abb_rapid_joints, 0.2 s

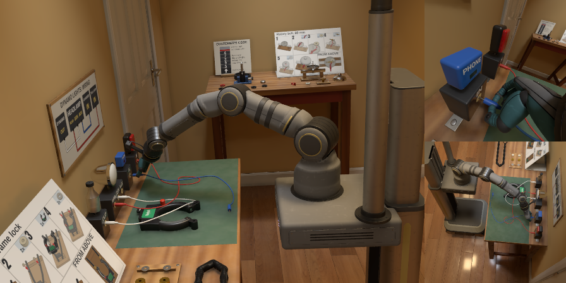R joints 27 61 10 62 -54 32 119, 651 -271 37, 49 12 -86, -1 -99 -14, 2, tips 15 28 90, 16 47 92, 5 37 56. Torso joints 579. Base. Camera 231 1264 738, 9 -93 -35, -99 -6 -8
MoveAbsJ [26.6,61.3,9.9,61.9,-54.5,32.1,119.1], vmax, fine, tool0;
g_MoveTo 1.6;
Set_thumb [15.2,28.1,90.4];
Set_index [15.8,47.0,92.1];
Set_middle [5.3,37.4,55.6];
Set_torso [579.4];
Set_base [0.0,0.0,0.0];

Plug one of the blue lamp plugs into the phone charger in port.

MoveAbsJ [26.4,61.7,9.9,61.4,-54.4,32.3,119.0], vmax, fine, tool0;
g_MoveTo 0.5;
Set_thumb [16.0,32.6,88.9];
Set_index [16.6,42.3,89.8];
Set_middle [5.3,37.4,56.2];
